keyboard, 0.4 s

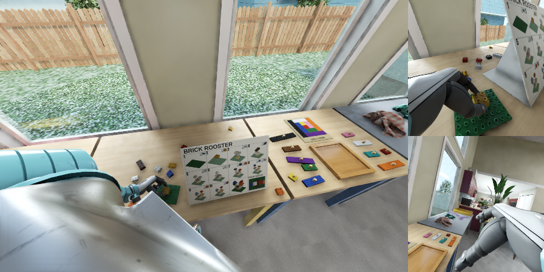R 647 313 158, 40 71 58, 87 -50 1, 96, tips 15 -12 123, 21 106 124, 4 106 125. L -199 682 281, 64 76 -8, -12 0 -99, 15, tips 15 -25 124, 15 -65 125, 7 -45 62. Base. Head 36 46. Camera 727, 0 72 69, 100 0 0

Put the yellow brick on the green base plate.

L> f5 x15
